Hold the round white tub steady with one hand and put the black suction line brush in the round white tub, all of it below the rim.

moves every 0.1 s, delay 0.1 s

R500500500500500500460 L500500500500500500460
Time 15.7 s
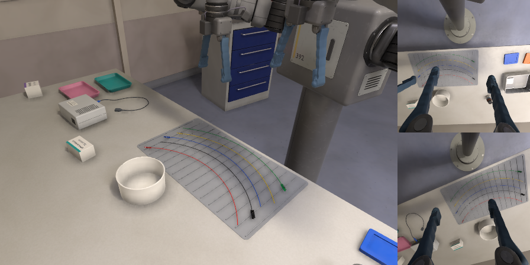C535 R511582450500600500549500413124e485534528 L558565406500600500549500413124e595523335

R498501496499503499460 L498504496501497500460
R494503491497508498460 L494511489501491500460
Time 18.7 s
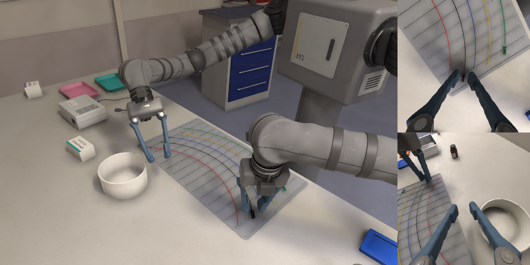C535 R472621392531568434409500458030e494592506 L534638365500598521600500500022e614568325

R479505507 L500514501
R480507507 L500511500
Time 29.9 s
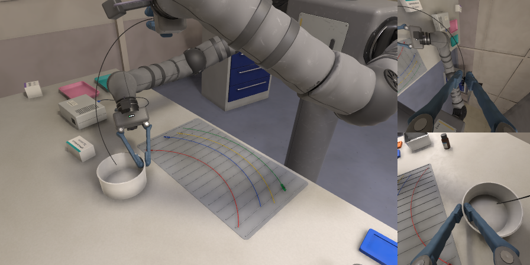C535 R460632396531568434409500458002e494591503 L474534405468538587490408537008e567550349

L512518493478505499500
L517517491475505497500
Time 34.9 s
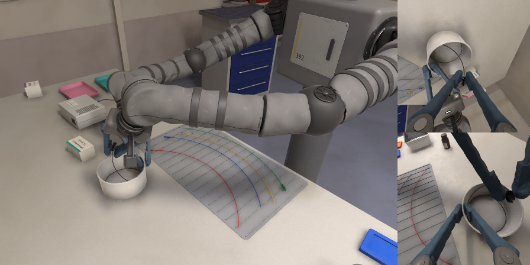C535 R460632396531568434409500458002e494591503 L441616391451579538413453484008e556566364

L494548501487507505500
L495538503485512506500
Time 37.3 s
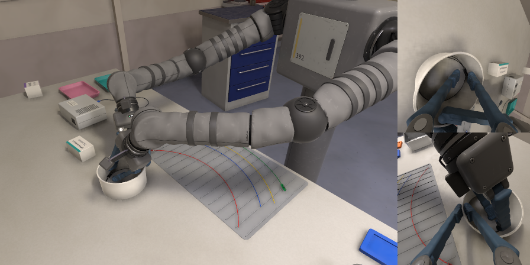C535 R460632396531568434409500458002e494591503 L437638396447580527445443561020e554576371

hold
R500500500500500500520 L504491499
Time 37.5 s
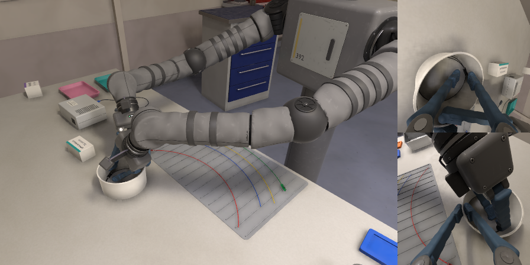C535 R460632396531568434409500458002e494591503 L437638396447580527445443561020e554576371

L508482497
L513468493
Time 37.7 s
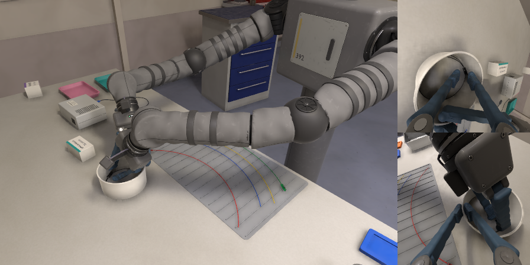C535 R460632396531568434409500458002e494591503 L437637396447580527445443561020e554576371

L516459490
L519452489
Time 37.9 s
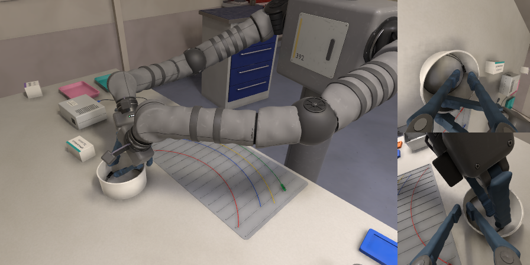C535 R460632396531568434409500458025e494591503 L440631395446580527445443561020e556574366

R500498500 L520450489
R499490501 L521450489
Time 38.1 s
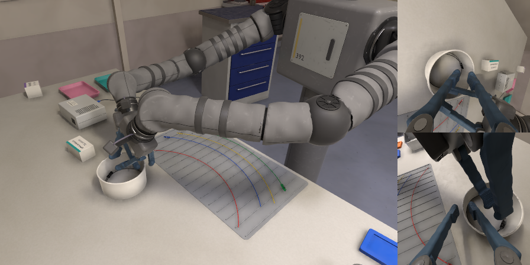C535 R460632396531568434409500458026e494591503 L443623393446580527445443561020e559570361

R498477503 L521452489
R496462509 L519459490
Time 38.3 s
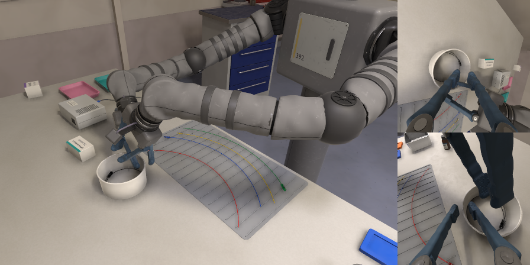C535 R460630396531568434409500458026e494590503 L446614391446580527445443561020e562565356

R493450515e490482514 L515468493
R490444521 L509481496
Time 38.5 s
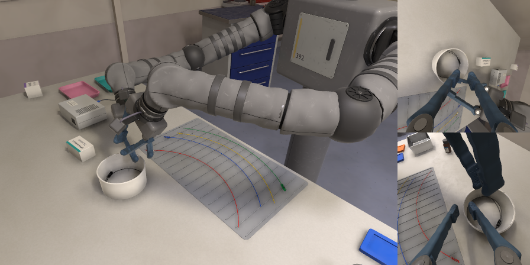C535 R459623398531568434409500458026e492588505 L450607389446580527445443561020e565561352

R489447524500500500500
R492462518
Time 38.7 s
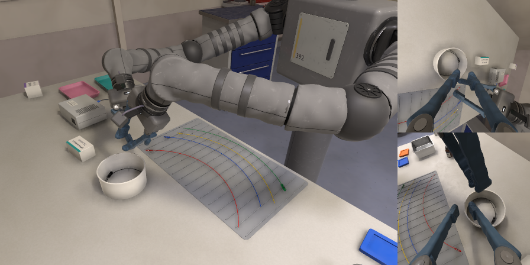C535 R457613402531568434409500458026e490584508 L451604389446580527445443561020e566559350

R496481510
R499494503
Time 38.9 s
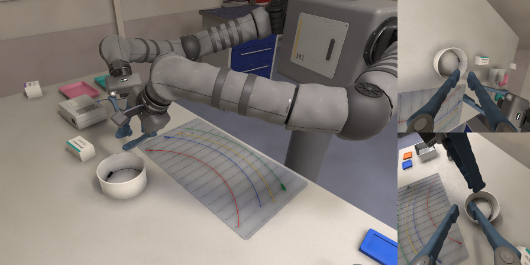C535 R456607405530568434409500458026e489581511 L451604389447580527445443561020e567558349

hold
hold
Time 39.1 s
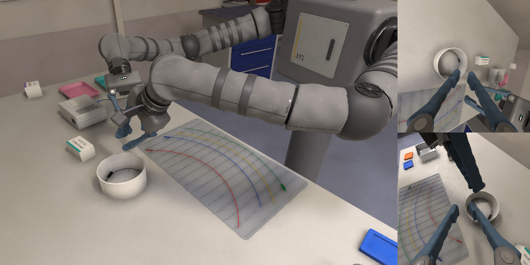C535 R456606405531568434409500458026e488580511 L451604389447580527445443561020e567558349

L500500500
hold
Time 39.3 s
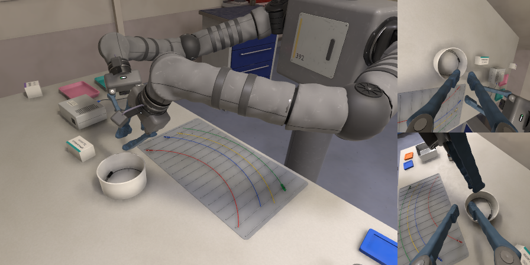C535 R456606405531568434409500458026e488580511 L451604389447580527445443561020e567558350

hold
hold
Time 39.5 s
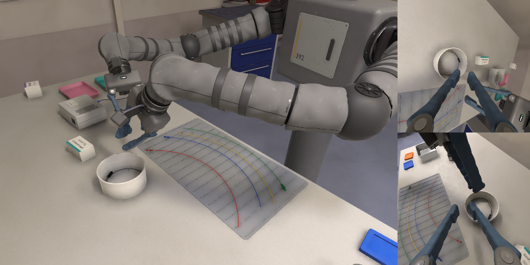C535 R456606405531568434409500458026e488580511 L451604389447580527445443561020e567558350

hold
hold
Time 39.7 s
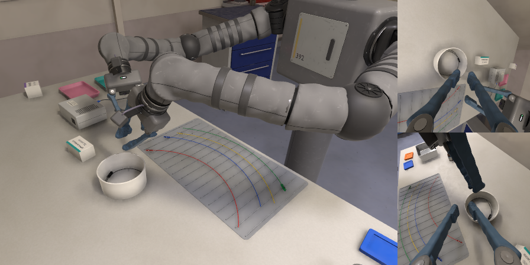C535 R456606405531568434409500458026e488580511 L451604389447580527445443561020e567558350

hold
hold
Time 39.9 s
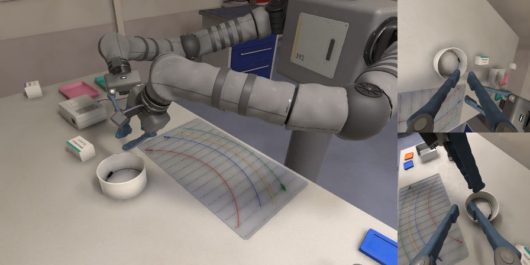C535 R456606405531568434409500458026e488580511 L451604389447580527445443561020e567558350

done
